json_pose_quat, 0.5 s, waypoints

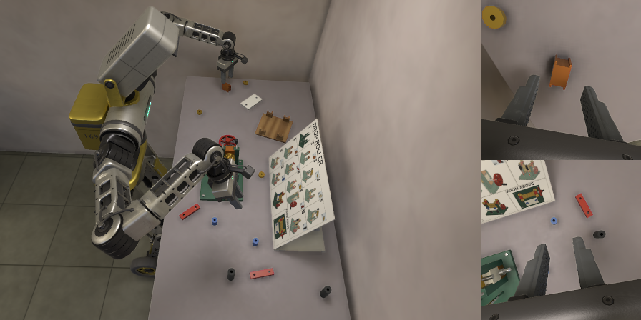R 427 -321 324, 41 -11 -90, -8 -99 9, 29. L 364 507 80, 0 -1 -100, -55 -83 1, 49. Base. Camera 393 -799 1166, 4 59 -80, 100 2 6
{"right": {"position": [0.427, -0.321, 0.324], "rotation": [0.051, 0.975, -0.029, 0.212], "gripper": 0.029}, "left": {"position": [0.364, 0.507, 0.080], "rotation": [0.003, 0.957, -0.289, -0.001], "gripper": 0.049}, "base": [0.000, 0.000, 0.000]}

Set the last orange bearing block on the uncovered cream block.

{"left": {"position": [0.364, 0.508, 0.036]}}
